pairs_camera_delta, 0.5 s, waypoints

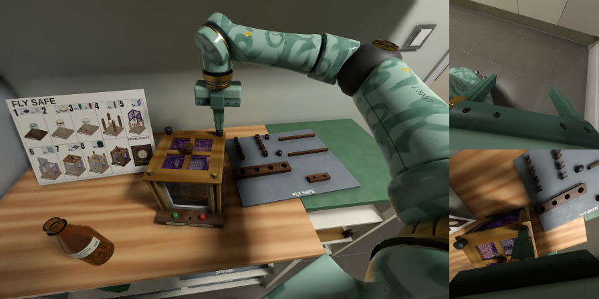R -16 -71 493, 0 72 70, 100 4 -4, 0. L -223 902 339, 32 95 4, -93 33 -15, 110. Base. Head -27 44. Camera 1350, 0 -72 -70

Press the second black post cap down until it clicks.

R: position x=+1 y=+15 z=+14 grip=+1 | L: position x=+0 y=+0 z=+0 | base forward=+0 left=+0 turn_left=+0.0
